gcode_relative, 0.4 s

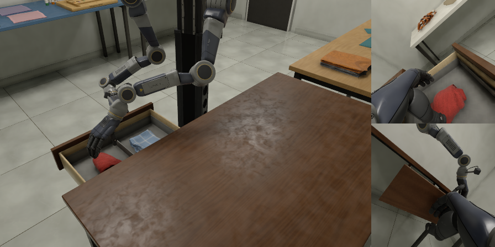R 325 -163 31, 35 47 -81, 48 65 59, 22, tips 15 28 124, 21 65 125, 4 65 125, -12 66 122, -28 68 109. L 606 -64 109, 9 -3 -100, -93 37 -9, 85, tips 15 3 124, 21 -96 125, 4 -97 126, -12 -97 122, -28 -98 106. Base. Camera 1223 589 835, -73 -35 -59, -42 91 -1

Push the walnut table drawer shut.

T1 G91 G1 X0.0 Y0.0 Z0.0 A0.0 B0.0 C0.0 S22.3
T2 G91 G1 X-8.1 Y2.9 Z77.3
